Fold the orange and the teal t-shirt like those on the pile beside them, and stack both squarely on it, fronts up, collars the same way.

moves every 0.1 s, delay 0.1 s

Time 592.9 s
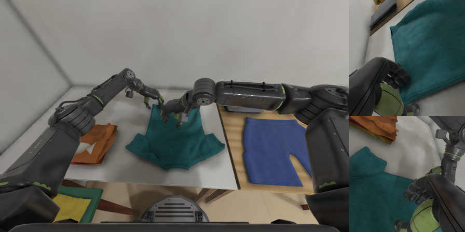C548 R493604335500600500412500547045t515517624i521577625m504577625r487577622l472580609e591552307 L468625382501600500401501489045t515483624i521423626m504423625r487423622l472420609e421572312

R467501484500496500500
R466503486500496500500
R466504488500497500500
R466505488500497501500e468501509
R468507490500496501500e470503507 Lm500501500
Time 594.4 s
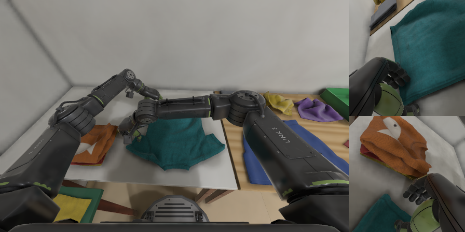C548 R450620326500600500405500533045t515517624i521577625m504577625r487577622l472580609e550563316 L469625382501600500401501489044t515483624i521423625m504424625r487423622l472420609e421572312

Re500499500 Li500500501
R501499500
R501499499500499500500
Li501500500
hold
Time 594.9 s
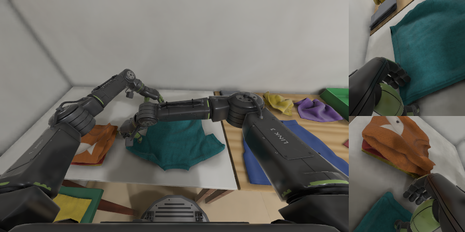C548 R450623326500600500405500532045t515517624i521577625m504577625r487577622l472580609e549564316 L469626382501600500401501489044t515483624i521423626m504424625r487423622l472420609e421572312

Lm501500500
hold
R501499500
R502499500
Lm500499500
hold
Li499500500m499499500
hold
R501500499
R501502498 Lm500500501
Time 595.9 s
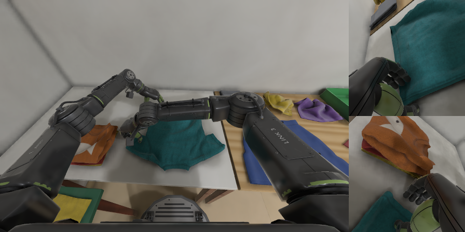C548 R451623326500600500405500532045t515517624i521577625m504577625r487577622l472580609e550564316 L469626382501600500401501489045t515483624i521423625m504423625r487423622l472420609e421572312

R502504497
R502505497
R502505497
R502504497
R502503498
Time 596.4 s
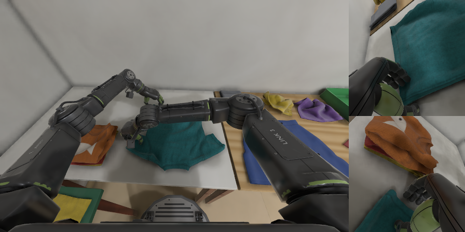C548 R451625325500600500405500532045t515517624i521577625m504577625r487577622l472580609e550565316 L469626382501600500401501489044t515483624i521423625m504424625r487423622l472420609e421572312

hold
Rt501499501 Li501500500
Rt501498501 Lm500499500
hold
R502502499t501504500i500495500m500495500r500495500l500495500 Lt500495500i500505500m500505500r500506500l500506500
R503502499 L502501499m500505500
R504502499t501504500m500495500r500495500l500495500 L503501499l500506500
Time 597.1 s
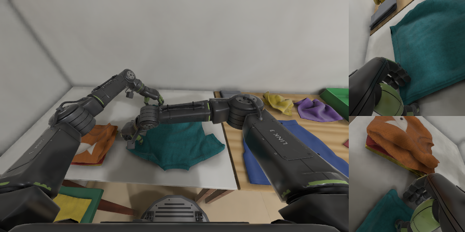C548 R451625325500600500405500532041t514519624i521575625m504575625r487575622l472578609e550566316 L469626382501600500401501489041t515481624i521425625m504425625r487426622l472423609e421572312

R504502499t501504500i500496500m500495500r500495500l500495500 L502501499t500496500i500505500m500505500r500506500l500506500
R503502498t501503500i500496500m500495500r500495500l500495500 L502501499i500504500m500505500r500506500l500506500
R503502498t500498500i500496500m500495500r500495500l500495500 L502501499t500497500i500504500r500506500l500505500
R503502498i500496500m500495500r500495500l500495500 L502501499t500496500i500505500m500504500r500506500l500505500
R503502499i500496500m500495500r500495500l500495500 L502501499m500504500r500506500l500505500
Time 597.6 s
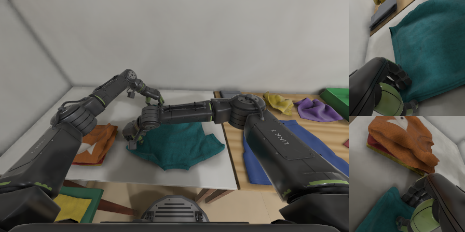C548 R453625325500600500405500532030t514523624i521568625m504567625r487568622l472570609e551566316 L470626382501600500401501489029t515476624i521431625m504432625r487435622l472432609e422572313

R504502499i500496500m500495500r500495500l500495500 Lt500496500i500504500m500504500r500506500l500505500
R504502498i500495500m500495500r500494500l500495500 L501501499t500496500i500504500m500504500r500506500l501505500
R504502498i500495500m500495500r500494500l500495500 L502501500t500496500i500504500m500504500r500506500l501505500
R504502499i500495500m500495500r500494500l500495500 L502501500t499496500i500504500m500504500r500506500l500505500
R504502499i500495500m500495500r500494500l500495500 L502501499t499496500i500504500m500504500r500506500l500505500
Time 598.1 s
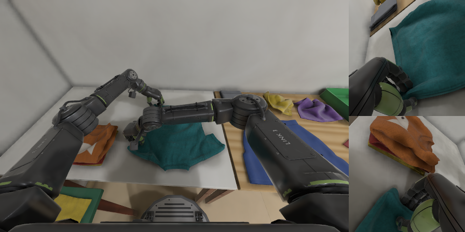C548 R454625324500600500405500532023t514523623i521561625m504560625r487559622l472562609e553566316 L471626383501600500401501489017t516470624i521438625m504438625r487444622l473440609e423572313

R504502498i500495500m500495500r500494500l501495500 L502501499t500496500i500504500m500504500r500506499l500505500
R504502498i500495500m500495500r500494500l501495500 L502501499t500495500i500504500m500504500r500506499l500505500
R504502498i500495500m500495500r500494500l500495500 L502501499t500495500i500504500m500504500l500505500
Ri500495500m500495500r500494500l500495500 L502501499t500495500i500504500m500504500r500503500l500505500
Ri500494500m500495500l500495500 Lt500495500i500504500m500504500l500505500
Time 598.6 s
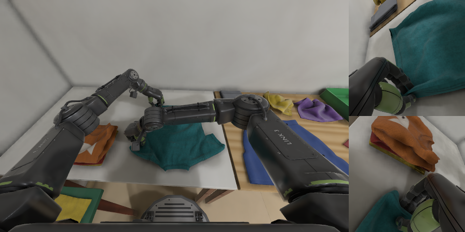C548 R455625324500600500405500532016t514523624i521554626m504552626r487550622l472555609e554566316 L473626383501600500401501489005t515464624i521444625m504444625r487452621l472447609e424572313

Ri500494499m500495500l500495500 Lt500494500i500504501m500504501
Ri500494499 Lt500494499i500505500m500504500
Rt502516498i500493497m500497498 Lt500492499i500506499m500505500
Rt503530492i499487494m501494496 Lt500495499i500507498m500506500
Rt505540485i498483491m501490494 Li500503499m500502500
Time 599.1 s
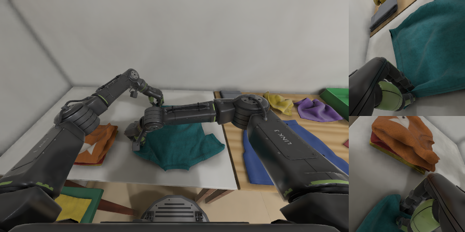C548 R455625324500600500405500532003t515527623i521544623m504546625r487547622l472549609e554566316 L473625383501600500401501489000t515463626i521447626m504448626r487453621l472451609e424572313

Rt504535486i498485492 Lt502480493i499511496m500505497
Rt504534485i498484491 Lt504466486i498517493m501508495
Rt504533485i498482490 Lt505458478i497523489m501511494
Rt504534485
Rt504533485
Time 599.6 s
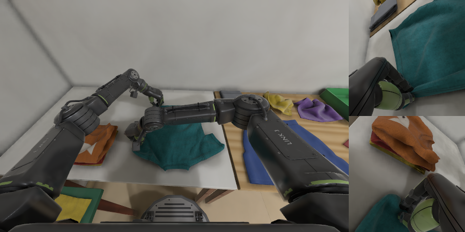C548 R455625324500600500405500532000t515533623i521547624m505545624r487547622l472549609e554566316 L473626383501600500401501489000t514462626i519448626m503449626r487453621l472451609e424572313

hold
hold
R502497499 L499499499
R504493499 L500497499
R505489499 L500495499
R505487499 L501493498
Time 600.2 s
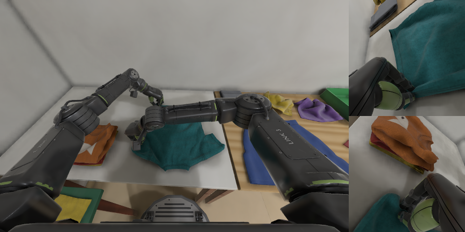C548 R456624323500600500405500532000t515533623i521547625m505546625r487547622l472549609e555565316 L473625382500600500401500489000t514462625i521448626m503449626r487453621l472451609e424572313

R506487498 L502492498
R507487498500499501500 L502492499500500501500
R508486499500498501500 L503493499500500502500
R510486500500497501500e512491500 L504494499500500503500
R511486499501497502500e513490500 L504494499500500503500
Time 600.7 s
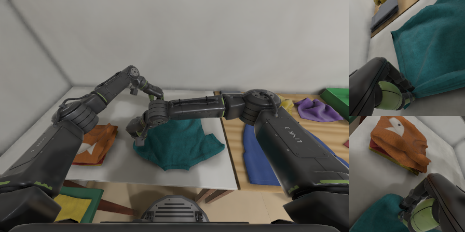C548 R460617323499600500405499530000t515533623i521547625m505546625r487547622l472549609e559562316 L473622382498600500401498489000t514462625i521448626m503449626r487453621l472451609e424570313

R511486499501497502500 L504494499499500503500
R512487498500496502500 L505496498499500504500
R514486499500496502500 L505495499500500504500
R515488499501496502500 L506496499500500504500
R516490499501495502500 L506496499500500504500
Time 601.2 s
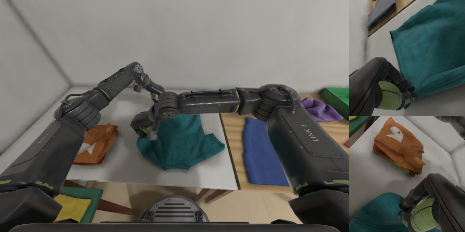C548 R466609323495600501403495523000t516533623i521547625m505546625r487547622l472549609e567557316 L475619382492600499401492489000t514462625i521448626m503449626r487453621l472451609e426567315

R517491499500494502500 L506496498500500504500
R518491499500494503500 L505497498500500504500
R519492499500494503500 L506497499499500504500
R520495499500494503500 L506498499499500504500
R519497499500494503500 L506498499500500504500
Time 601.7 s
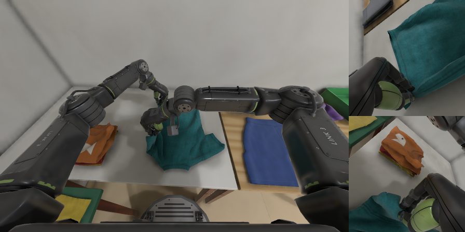C548 R476605323490599501401490512000t516533623i521547625m505546625r487547622l472549609e579557313 L478618382484599498402484489000t514462625i521448626m503449626r487453621l472451609e431565316

R519498499501494503500 L506499498500501504500
R519501499501495503500 L506500498500501504500
R520504499500495503500e518507490 L505500499500501504500
R519505499500495503500e517505490 L505500499500501504500
R518505499500495503500e517509489 L505500498500501504500
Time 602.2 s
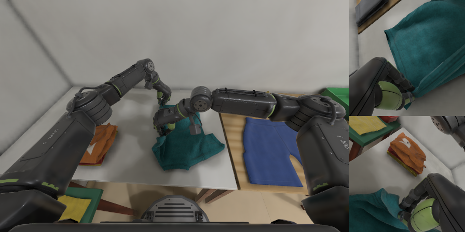C548 R486606323484599500401484502000t516534623i521548625m505546625r487547622l472549609e590560307 L481619382477597498403477490000t514462625i521448626m503449626r487453621l472451609e436563317

R517506499500495503500e516510489 L505501498500500504500
R516507499500495502500e513511490 L505501499500500504500
R514508499499496502500e510511491 L505501499499501504500
R513509499499496502500 L505502499499501503500
R512510500500496502500 L505503498500500503500
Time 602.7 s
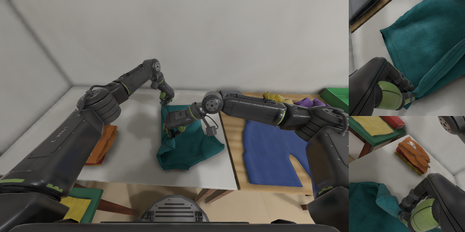C548 R495610323478598498403478493000t516534623i521548625m505546625r487547622l472549609e598565301 L483620382470595497405469492000t514461625i521448626m503449626r487453621l472451609e443562317

R511511499500496502500 L504503498500500503500
R509510499500496502500 L503502498500501503500
R508510499500496501500 L502501498500501503500
R507510499500497501500 L502502498500501503500
R506510499500498502500 L502502499500501502500
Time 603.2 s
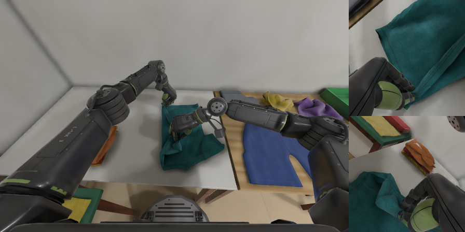C548 R500617323475597496404475486000t516534623i521548625m505546625r487547622l472549609e601571297 L485622382464593497407464493000t514461625i521448626m503449626r487453621l472451609e450561317

R505509499500498502500 L501501499500501502500
R504508499 L501500498500501502500
R501505499
R500501499500500500500
R499499499
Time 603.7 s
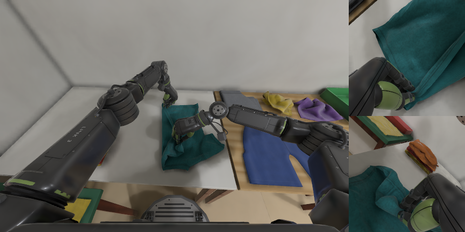C548 R502621323473596495405472484000t516534623i521548625m505546625r487547622l472549609e602575295 L486623383461592497408461494000t514461625i521448626m503449626r487453621l472451609e458560316

hold
hold
hold
R498499499 L499499497
hold
R498499499
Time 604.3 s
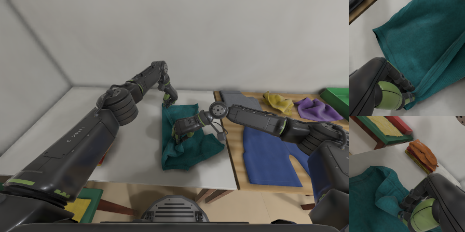C548 R502621323473596495405472484000t516534623i521548625m505546625r487547622l472549609e602575295 L486623382461592497408461495000t514461625i521448626m503449626r487453621l472451609e457561316

hold
L499499497
hold
R498499499
R497499499500501500500
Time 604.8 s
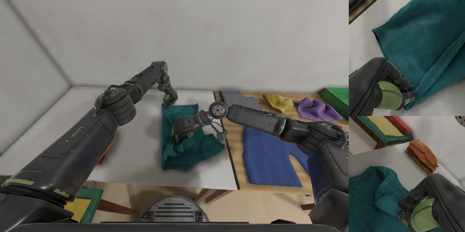C548 R502621323473596495405472484000t516534623i521548625m505546625r487547622l472549609e602575295 L486623382461592497408461494000t514461625i521448626m503449626r487453621l472451609e456561316

R495499499500502500500
R494499498500503500500
R493500498500504500500 L500499498
R492499498500504500500
R492499498500504500500
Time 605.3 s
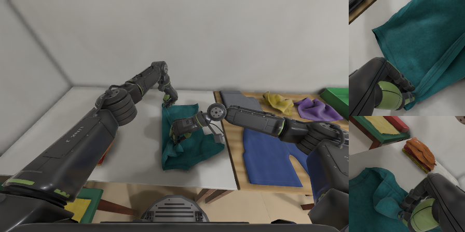C548 R499621323472596497405472489000t516534623i521548625m505546625r487547622l472549609e602575296 L486623382461592497408461495000t514461625i521448626m503449626r487453621l472451609e457561316

R492499498500504500500
R492500498500504500500 L500499498
R493500498501504500500e498496503
R494499498501503500500e498496503
R495499499500502500500e498498503
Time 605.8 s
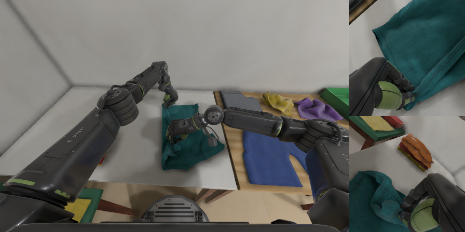C548 R495621322472596499404472496000t516534623i521548625m505546625r487547622l472549609e600574297 L487623382461592497408461494000t514461625i521448626m503449626r487453621l472451609e458561316

R496500499500502500500
hold
L499498498
hold
hold
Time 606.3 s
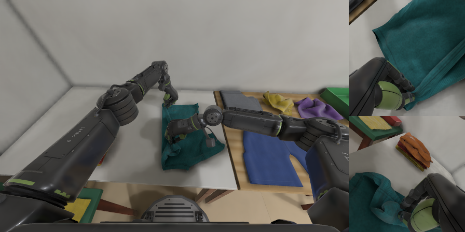C548 R494621322472596500404472498000t516534623i521548625m505546625r487547622l472549609e600572298 L487623382461592497408461494000t514461625i521448626m503449626r487453621l472451609e458561316

R498493499500502499500 L497498498501500499500
R496487499500503497500 L496496498501499498500
R494483500500504496500 L493496498500499497500
R492483499500504496500 L494495498500499497500
R491484499499505496500 L494495498500499497500
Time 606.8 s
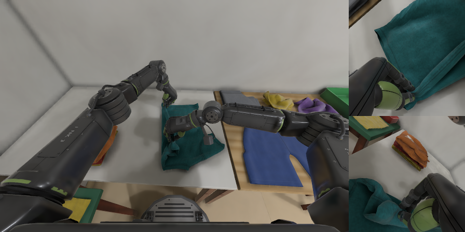C548 R493616323476597501403476503000t516534623i521548625m505546625r487547622l472549609e599568300 L485622382464593497407464493000t514461625i521448626m503449626r487453621l472451609e452561317

R490484500499506496500 L494495498500499496500
R486483500500505495500 L494496498501499496500
R483484499500505495500 L494496498501499496500
R479486499500505495500 L493496498500499495500
R478488499499506495500 L493496499500499495500
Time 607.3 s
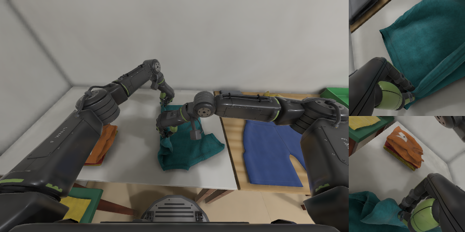C548 R486608323485599502402485513000t516534623i521548625m505546625r487547622l472549609e593561306 L483620382471596497405471491000t514461625i521448626m503449626r487453621l472451609e443562317

R477493500499506495500e473487514 L494496499500500495500
R477497500499506495500 L495496498501500496500
R477500500499506495500 L494498498501499496500
R478502499499506496500 L494499499500499496500
R480503499500505497500 L494499499500500496500
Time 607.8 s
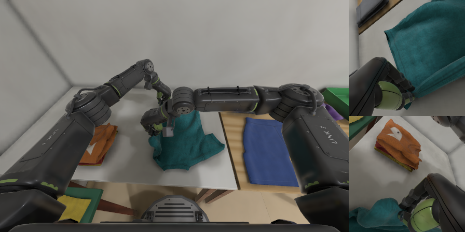C548 R474606323495600501403495524000t516534623i521548625m505546625r487547622l472549609e578555313 L480619382479598498403479490000t514461625i521448626m503449626r487453621l472451609e435564317

R483505499500504498500 L495499498501500496500
R485507499500502498500 L495499498501499496500
R487509500500501498500 L496499499500499497500
R489510500500501499500 L496500499500500497500
R492510499500502499500 L497500499
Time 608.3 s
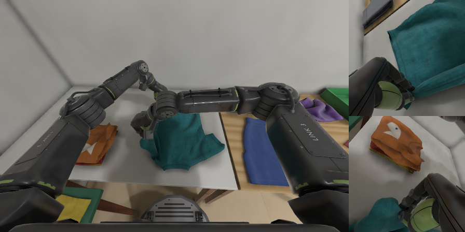C548 R466610324500600500404499529000t516534623i521548625m505546625r487547622l472549609e566556316 L478619382486599498402486489000t514461625i521448626m503449626r487453621l472451609e431566316

R496505499 L498499499501500499500
R499500499 Le498497500
hold
hold
hold
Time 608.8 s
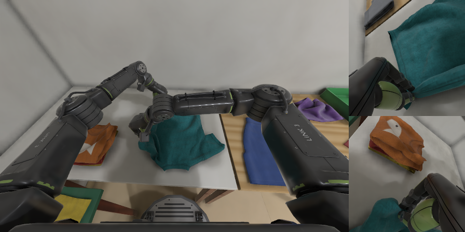C548 R464613324500600500405500531000t516534623i521548625m505546625r487547622l472549609e563558316 L477619382488599499401488489000t514461625i521448626m503449626r487453621l472451609e428566315

hold
R501499499 L502499499
R502499499
hold
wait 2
R496500500500501500500 L500499499500500499500
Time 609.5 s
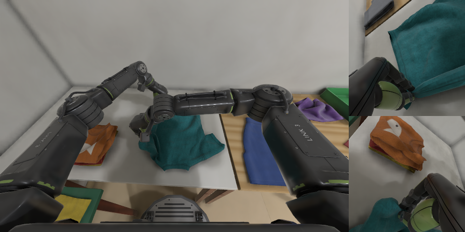C548 R464613324500600500405500531000t516534623i521548625m505546625r487547622l472549609e563558316 L477619382488599499401488489000t514461625i521448626m503449626r487453621l472451609e429566315

R491501501500502500500 L499499499500500498500
R487503501500502500500 L497499498500500498500
R486504502500503500500 L496500498500500498500
R486504502500504500500 L496501499500500497500
R485505502500504501500 L496501499501499497500
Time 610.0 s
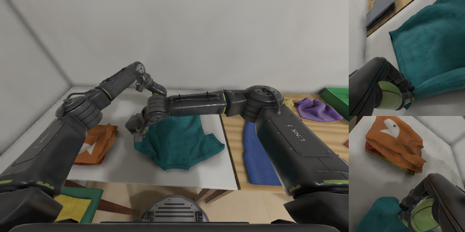C548 R459614325500600500406500534000t516534623i521548625m505546625r487547622l472549609e558559317 L476620382491600499401491489000t514461625i521448626m503449626r487453621l472451609e428567315

R485506502500503501500e484503500 L496501499501500497500
R486507502500502500500 L496501499500500498500
R487507502501502500500 L497502498500500498500
R488508501501503500500 L497502498500500498500
R490507501 L497502498500500498500
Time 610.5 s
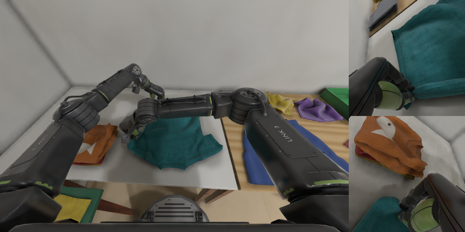C548 R451618326500600500408500539000t516534623i521548625m505546625r487547622l472549609e550561317 L474621382496600499401496489000t514461625i521448626m503449626r487453621l472451609e425569314

R493506500500502500500t504532485e491510498 L497502499
R497503500e496510498
hold
hold
hold
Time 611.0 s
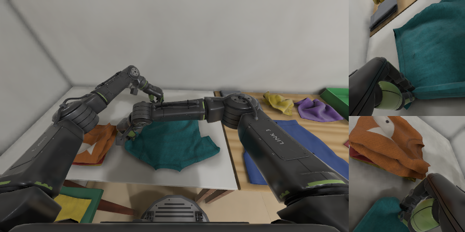C548 R447621327500600500409500542000t516534623i521548625m505546625r487547622l472549609e546565316 L473622382498600499401498489000t514461625i521448626m503449626r487453621l472451609e424570313

R500499498
hold
hold
hold
R504495499500499500500 L502497499500500501500
R507492499 L503495499500500502500
